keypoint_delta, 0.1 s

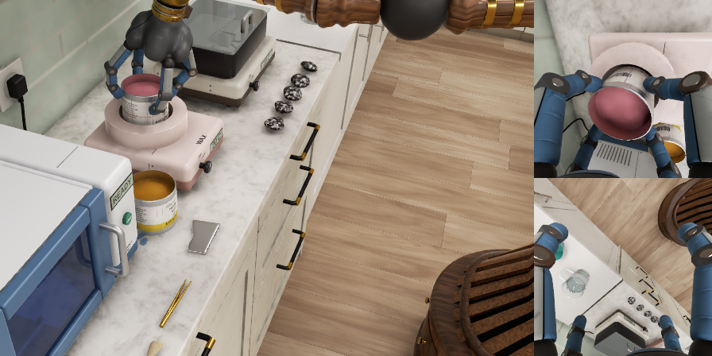R 467 480 1757, 0 100 0, -32 0 -95, 195, tips 0 -110 179, 109 0 179, 0 109 179, -109 0 179. L -203 697 1133, -27 96 5, 87 22 45, 90, tips 0 53 179, 53 0 179, 0 -57 179, -52 0 179. Camera 1711, 4 63 78, 100 -6 0

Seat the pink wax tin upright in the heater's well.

R501500500499500500499500500 L501513501487497492512503506t500484495i477500493m501524493r522500493
